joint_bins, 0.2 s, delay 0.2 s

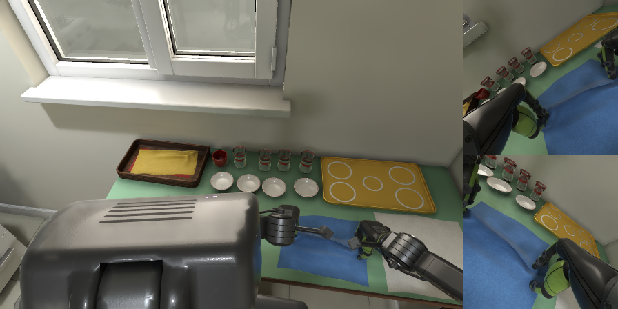R joints 52 84 -81 119 -137 37 -125, 414 -347 16, 1 9 -100, 100 5 1, 28, tips 15 16 125, 24 49 125, 6 68 125, -10 40 66, -21 40 59. L joints 60 -2 -85 96 22 -92 91, 416 -152 43, 2 -12 -99, -100 4 -2, 0, tips 14 -36 122, 22 -40 122, 7 -48 123, -10 -43 56, -22 -42 51. Torso joints 378. Base. Camera -33 -86 819, 68 16 -71, 18 -98 -5

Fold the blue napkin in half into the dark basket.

128 128 128 128 128 128 128 0 130 141 123 126 122 125 127 121 125 128 128 127 129 128 126 128 128 128 128 128 128 128 0 128 128 128 128 128 128 128 128 128 128 128 128 128 128 128 128 128 128 128
